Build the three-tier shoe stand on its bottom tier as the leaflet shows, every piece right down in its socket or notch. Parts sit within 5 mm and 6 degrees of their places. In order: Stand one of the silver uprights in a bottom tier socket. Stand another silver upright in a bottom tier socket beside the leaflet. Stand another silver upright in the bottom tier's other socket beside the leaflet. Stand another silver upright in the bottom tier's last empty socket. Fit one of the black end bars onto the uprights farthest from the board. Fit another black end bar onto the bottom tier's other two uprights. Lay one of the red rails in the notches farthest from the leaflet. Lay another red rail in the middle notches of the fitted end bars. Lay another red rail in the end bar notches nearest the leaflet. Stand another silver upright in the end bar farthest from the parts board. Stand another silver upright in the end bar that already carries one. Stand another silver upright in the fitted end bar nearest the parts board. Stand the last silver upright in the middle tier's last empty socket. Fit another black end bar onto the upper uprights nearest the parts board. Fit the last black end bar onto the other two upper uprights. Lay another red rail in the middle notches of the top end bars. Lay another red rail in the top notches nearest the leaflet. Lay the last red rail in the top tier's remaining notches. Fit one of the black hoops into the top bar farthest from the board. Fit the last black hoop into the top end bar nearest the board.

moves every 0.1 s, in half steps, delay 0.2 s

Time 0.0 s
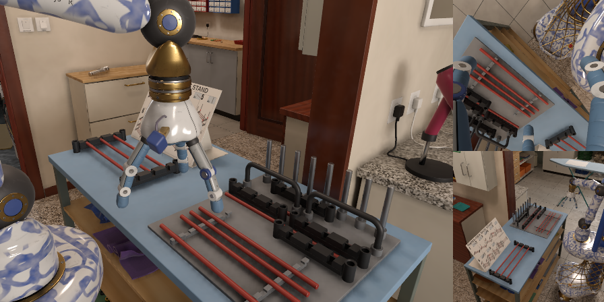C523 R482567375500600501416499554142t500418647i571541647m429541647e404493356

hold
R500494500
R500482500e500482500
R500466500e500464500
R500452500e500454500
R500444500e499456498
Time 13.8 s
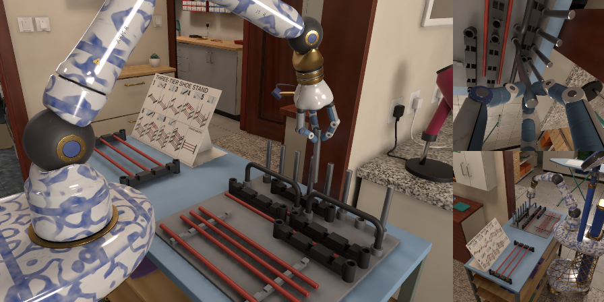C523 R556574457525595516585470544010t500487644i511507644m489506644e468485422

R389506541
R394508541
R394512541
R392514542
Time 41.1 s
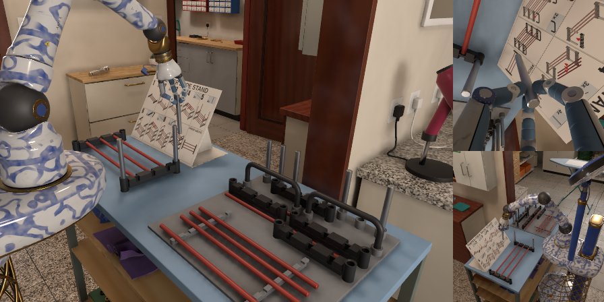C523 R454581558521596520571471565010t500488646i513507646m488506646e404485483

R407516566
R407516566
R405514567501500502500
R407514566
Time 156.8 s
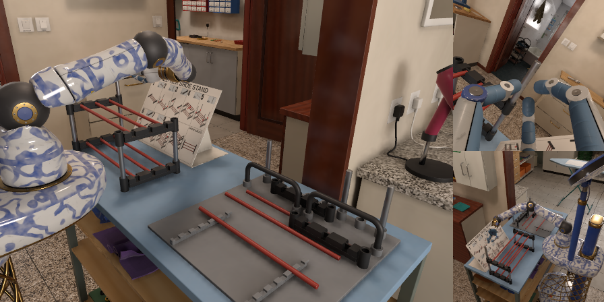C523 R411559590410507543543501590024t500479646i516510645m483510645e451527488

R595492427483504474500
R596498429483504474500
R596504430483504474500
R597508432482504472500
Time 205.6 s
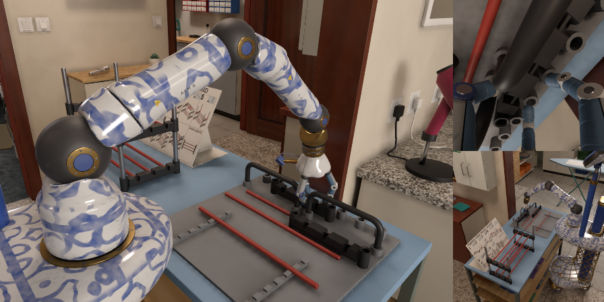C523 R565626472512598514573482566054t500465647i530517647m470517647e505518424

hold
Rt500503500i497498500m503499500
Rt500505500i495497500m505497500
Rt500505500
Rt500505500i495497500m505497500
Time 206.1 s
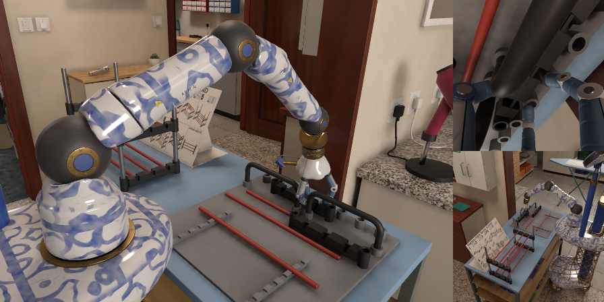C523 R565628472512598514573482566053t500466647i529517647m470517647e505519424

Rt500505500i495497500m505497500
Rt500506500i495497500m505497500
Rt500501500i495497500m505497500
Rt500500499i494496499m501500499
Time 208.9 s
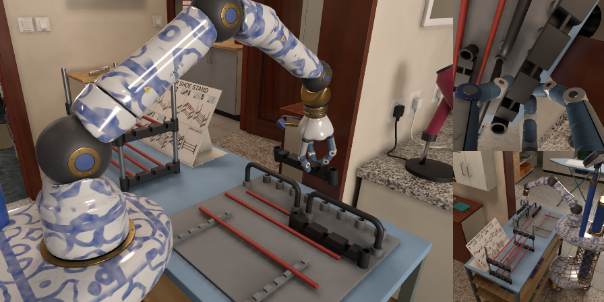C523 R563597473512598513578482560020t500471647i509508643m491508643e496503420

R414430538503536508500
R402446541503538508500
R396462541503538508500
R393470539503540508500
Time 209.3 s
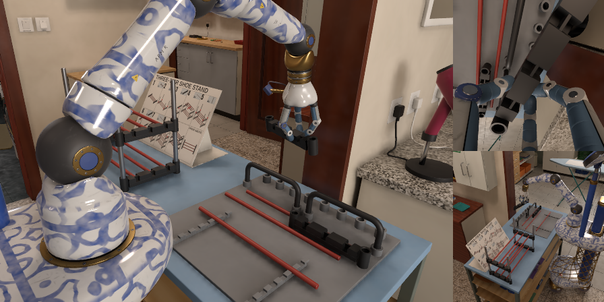C523 R549579479511599513589484543020t500471647i509508643m491508643e484493420

R392474537503540508500
R389474534503540508500t500523490i502487498
R388472532503538508500
R390468530503538508500
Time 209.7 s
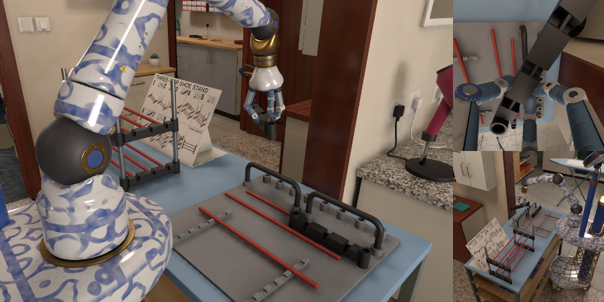C523 R527572487510599511598488515020t500471647i509508643m491508643e471487421

R392466529503538508500
R393464527502538506500
R392460525502538506500
R390458524503538508500
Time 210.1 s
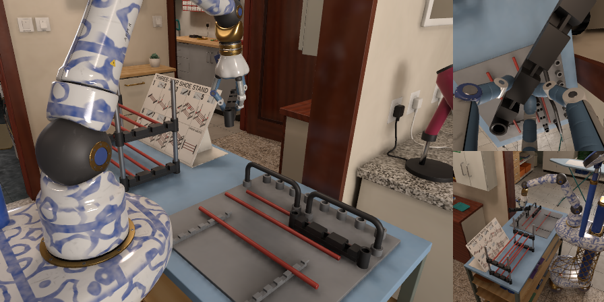C523 R504566494508599510599493488021t500471647i509508644m490508643e459482420

R391458521501536508500
R391456521500536506500
R393458522502534506500
R391458521502536506500
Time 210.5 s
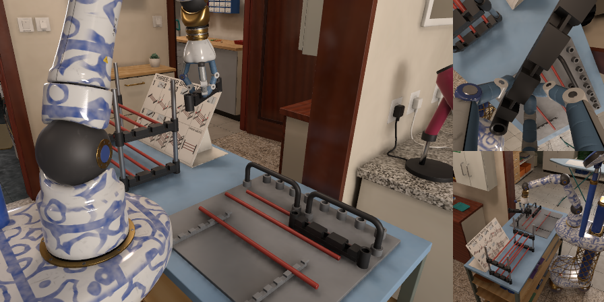C523 R481557498507599509592497461021t500471647i509508644m490508643e450479418

R391460521502536506500
R391464521500534506500
R393472522500530506500
R401482520501524504500
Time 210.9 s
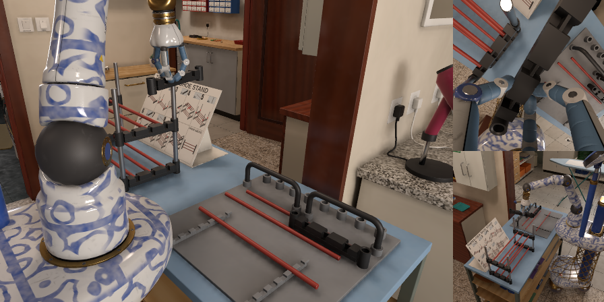C523 R458549502505600508579501439021t500471647i509508644m490508643e443479417

R427494515501514502500
R453502510
R477506506
hold
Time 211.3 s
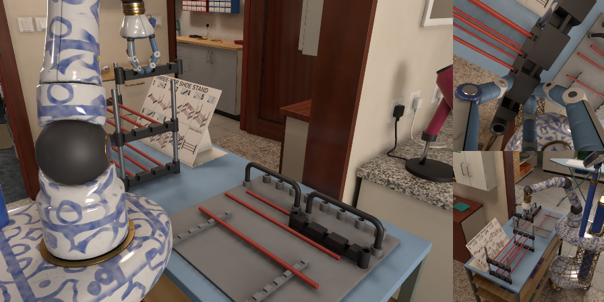C523 R438544506504600507568502426021t500471647i509508644m490508643e437481420

hold
hold
hold
R501498496
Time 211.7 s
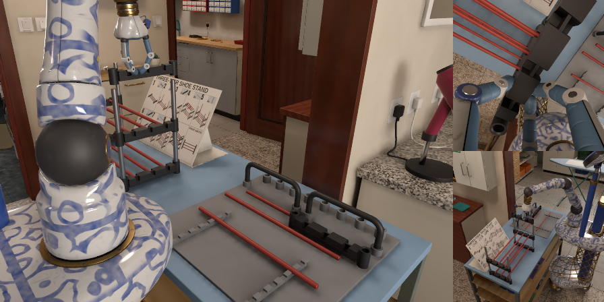C523 R435545506504600507567502426021t500471647i509508644m490508643e436481421

R500498489500498500500
R500498487
R500500487498498501500
R499506492
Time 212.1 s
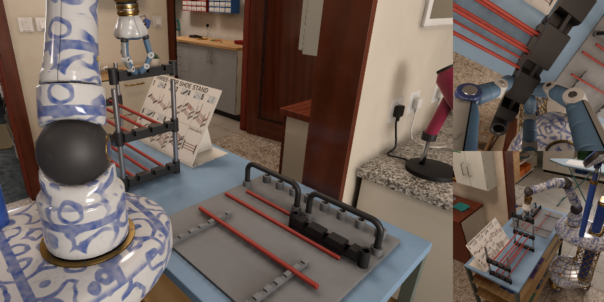C523 R435545505504600507568503427021t500471647i509508644m490508643e436481420

R499510498
R500510500
R500510500
R501510497
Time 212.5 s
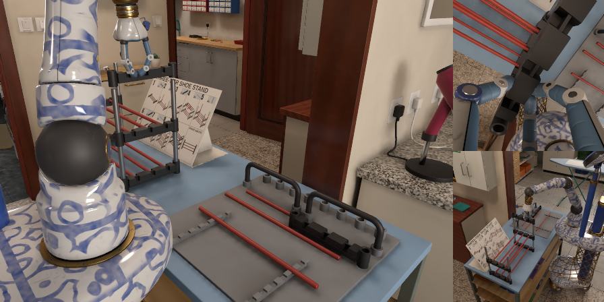C523 R435547504503600506568502427021t500471647i509508644m490508643e436480419

R500510500
R500510500
R500512500
R499512498
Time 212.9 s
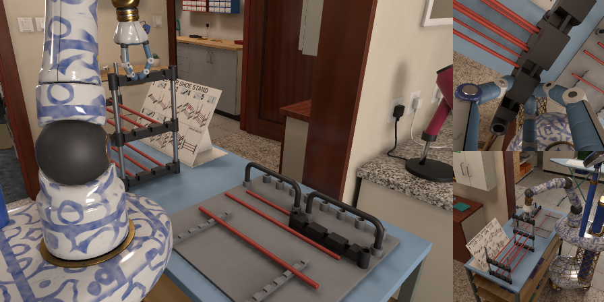C523 R435549504503600506568502427021t500471647i509508644m490508643e436480420

R500510500
R500510500
R502510499
R501510497
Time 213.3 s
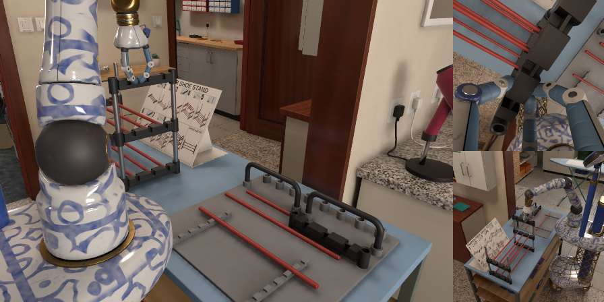C523 R435552504503600506568502427021t500471647i509508644m490508643e436480420

hold
R500500500
hold
hold
R500500500t500514495i499496499m500496499
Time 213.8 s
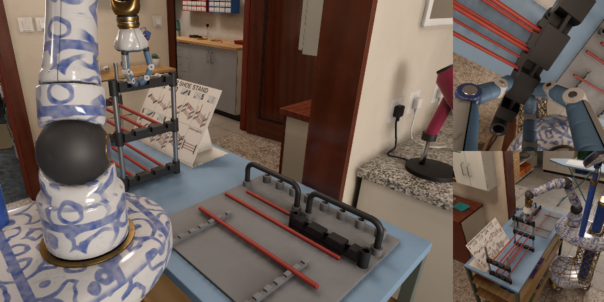C523 R435553504503600506568502427021t500471647i509508644m490508643e436480420

Rt500502499i500499500m500499500
Rt500499500i501500500m499500500
Rt500498500i502500500m498500500
Rt500499500i503500500m497500500
Rt500498499i504501500m496501500
Rt500494499i513505501m487506502
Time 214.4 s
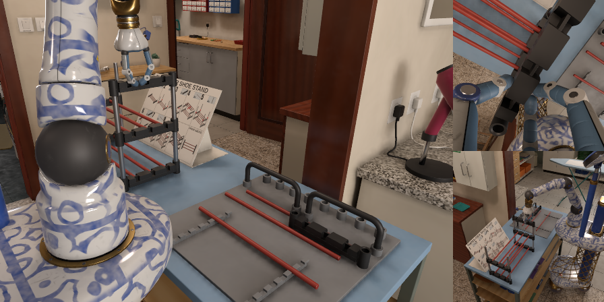C523 R435553504503600506568502427024t500468647i510510644m490510643e436480420

Rt500488499i519509502m481509503
Rt500493500i517508502
Rt500498500m489504502
Rt500504500i506502501
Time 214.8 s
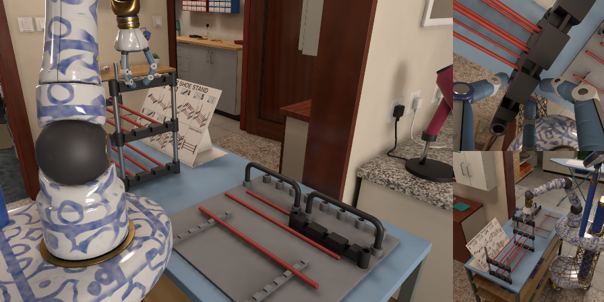C523 R435553504503600506568502427049t500459647i524515645m476516645e436480420

Rt500504500
R500492500t500503500
R499474498
R502460495t500499500i502501500m497502500
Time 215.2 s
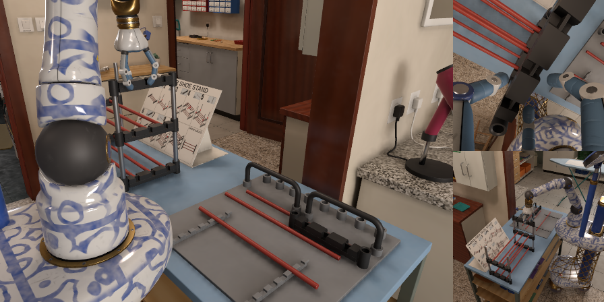C523 R435553504503600506568502427058t500462647i532519646m469518647e436480420

R512456487
R533462478500498500500m498501500
R563482461499494498500
R583502448497488497500
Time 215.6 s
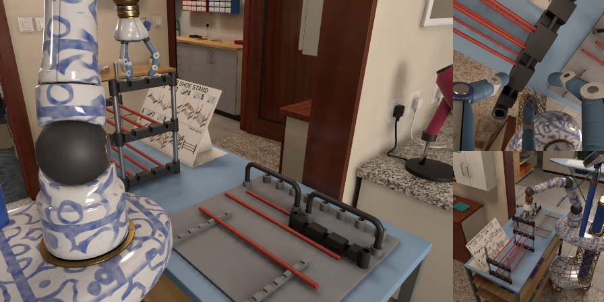C523 R437545502503600506569502427061t500462647i533519647m467519647e437480418

R594518442496476495500
R590528443494468494500
R589538446494466494500
R590546448494464494500
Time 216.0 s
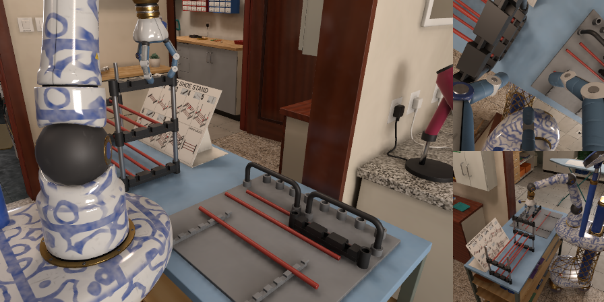C523 R454547492505600506577500436062t500461647i533520647m467519647e441476409

R586552449493464492500
R585556451493464492500
R583560452493464492500
R582562455494464494500
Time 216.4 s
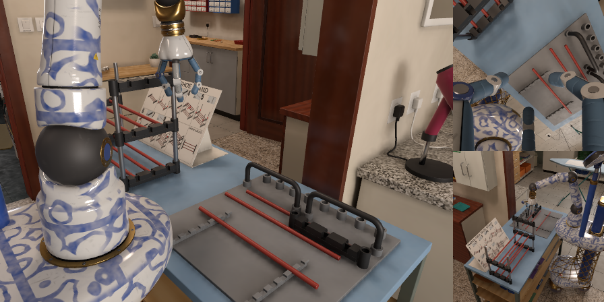C523 R472557481509600503591493459062t500461647i534520647m467519647e445474404

R582564455492464494500
R580564455491466493500
R580566455491466493500
R579566458494466494500
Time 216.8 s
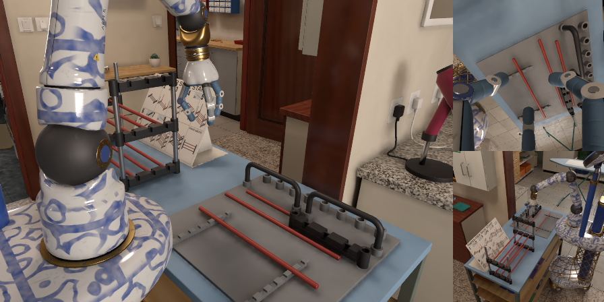C523 R490570472512599501598488484062t500461647i534520647m467519647e449474405

R579566458494468494500
R582566457492468494500
R582564457492468494500
R582562457492468494500
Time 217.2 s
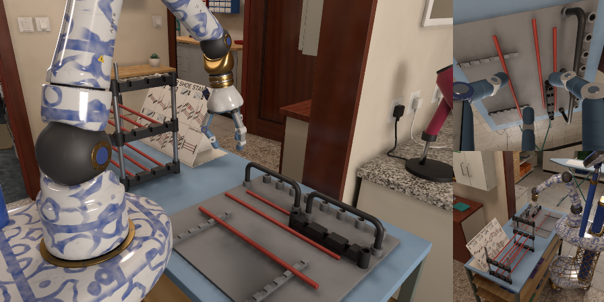C523 R506584463516599499598484508062t500461647i534520647m467519647e455477409

R582560457492468494500
R584560456492468494500
R585558458492470494500
R587556457492470494500
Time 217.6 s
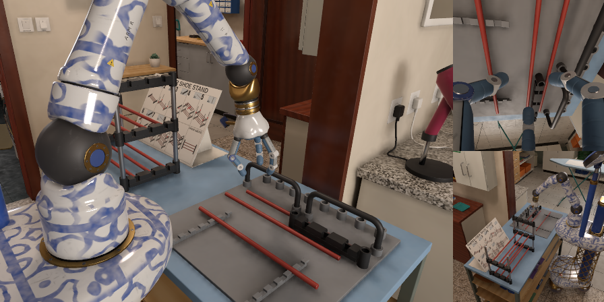C523 R524598454520598497593482532062t500461647i534520647m467519647e465481415

R588554455490470495500
R590552454490470495500
R589550456492470494500
R582544461492474496500
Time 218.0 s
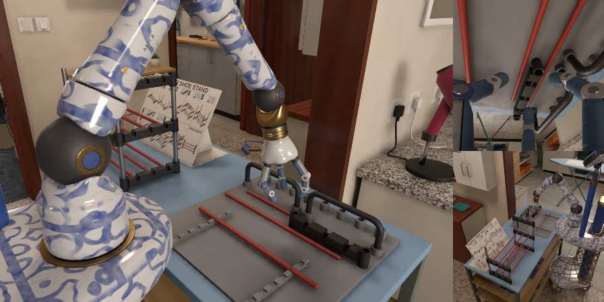C523 R542610445523597495584483552062t500461647i534520647m467519647e479489418

R563534469495482498500
R540522482497490497500
R518512492
R506502498
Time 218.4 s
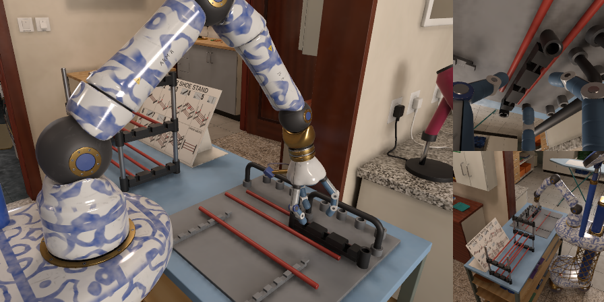C523 R558618438525597495574484566062t500461647i534520647m467519647e492497417

hold
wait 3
R498500501
hold
hold
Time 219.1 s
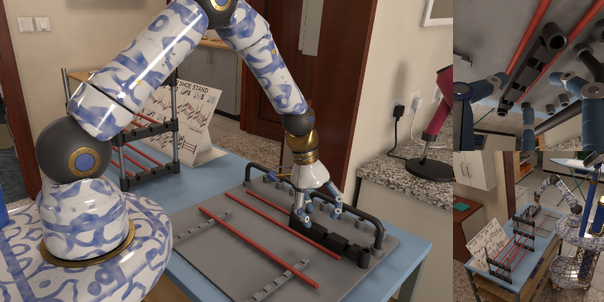C523 R559619437527596495573484566062t500461647i534520647m467519647e493499417

hold
R509520507503500501500
R517542513504500501500
R518548511
R514538504
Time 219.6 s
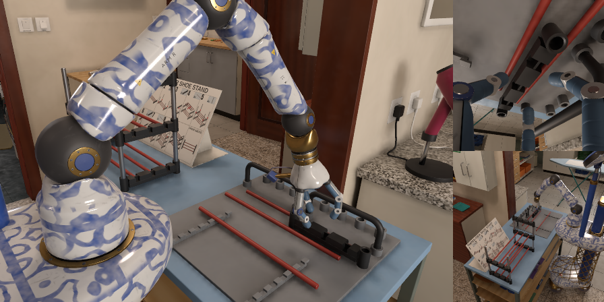C523 R559620438526596495573483566062t500461647i534520647m467519647e494500417

R506520500502498499500
hold
hold
Rt500503500i498498500m503499500
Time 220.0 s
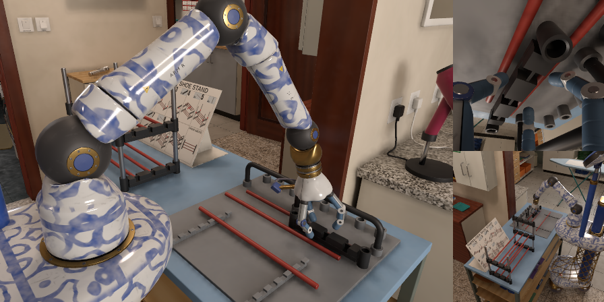C523 R563628439526597497573483566062t500461647i534520647m467519647e499506419

Rt500505500i496497500m504497500
Rt500505500m504497500
Rt500505500i496498500m504497500
Rt500505500i496498500m505498500
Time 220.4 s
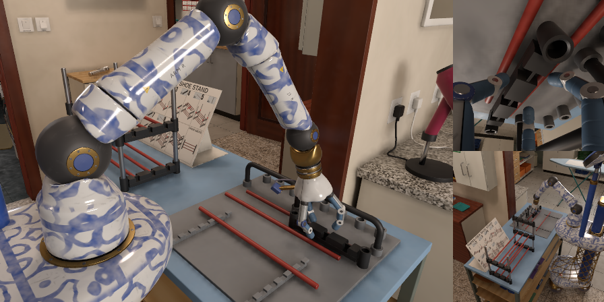C523 R563628439526596497573482566057t500464647i532518647m468518647e499506418

Rt500505500i496498500m505498500
Rt500505500i496498500m505498500
Rt500505500i496498500m504497500
Rt500505500i496498500m504497500
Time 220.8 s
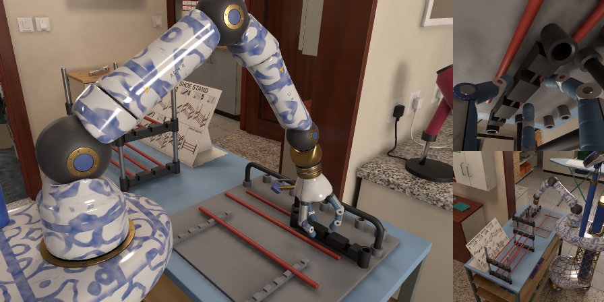C523 R562628439526596497573482566046t500470647i527516647m474515647e499506418

Rt500501500i496498500m500499500
Rt500502499i499499499m502499499
Rt500508497i492495497m510494496
Rt500515494i485491493m517490492
Rt500518492i480488490m521487489
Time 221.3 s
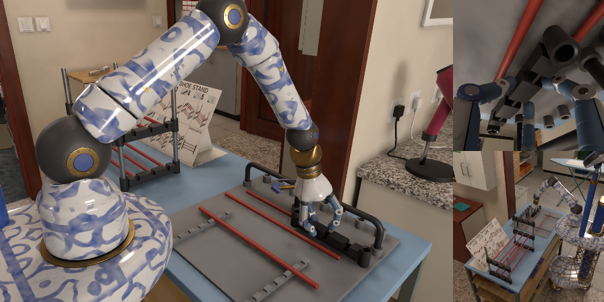C523 R562628439526596497573482566040t500472647i524514647m476514647e499506418

R500498500t500518492i485488492m515488492
R500486500t500520492i492489495m509488495
R500474500t500518493i493491496m508489495
R499464498i493490496
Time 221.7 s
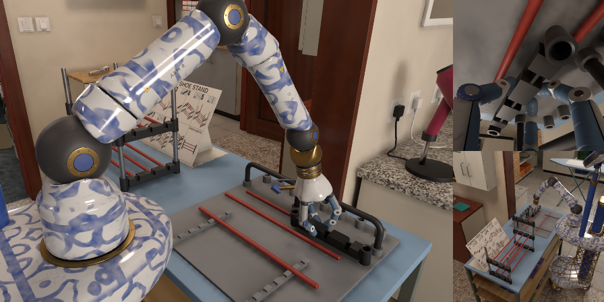C523 R562628439526596497573482566024t500474646i512512642m489512642e499506418

R500456500
R500436500
R500412500500502500500
R500396500
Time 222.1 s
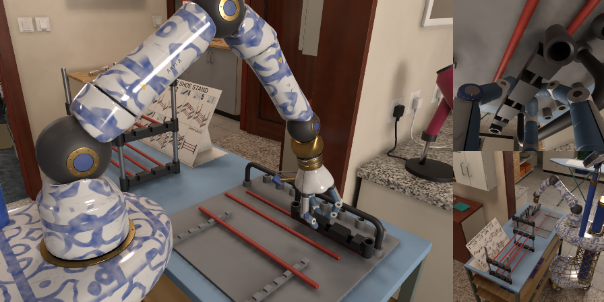C523 R562621439526596497573482566023t500474647i512512643m489512643e497501416

R502388499i494490495m507488494
R503386501498496501500
R501386502499494503500
R498386505499488503500
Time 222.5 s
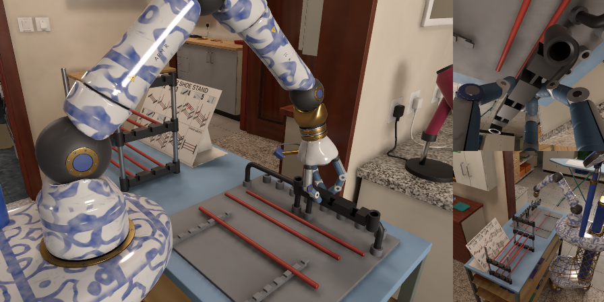C523 R562601439527596497573482566023t500474647i512512643m489512643e489491410

R496386508499484503500
R491390516498478505500
R487398524498476505500t500519492i495489496m507487494
R485422529499480504500
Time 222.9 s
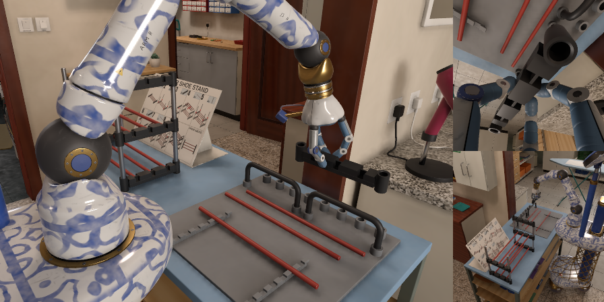C523 R562577440526597499567483572023t500473647i511511643m489511643e482484404

R486446526499486503500
R491474518
hold
hold
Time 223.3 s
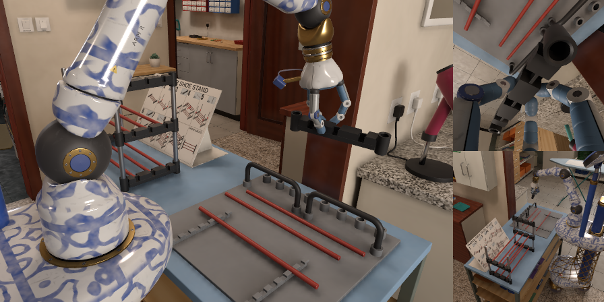C523 R559561445523597502557485581023t500473647i512511643m489511643e478481401

hold
hold
Ri496488496m506486494 B500503500
B500509500
B500517500
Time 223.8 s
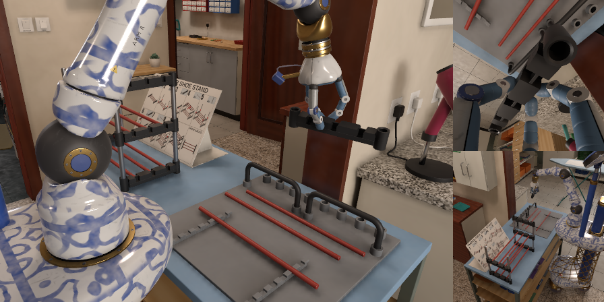C523 R558560446523597502556485581023t500473647i512511643m489511643e478481402

B500525500
B499531500
B499537499
B500542499
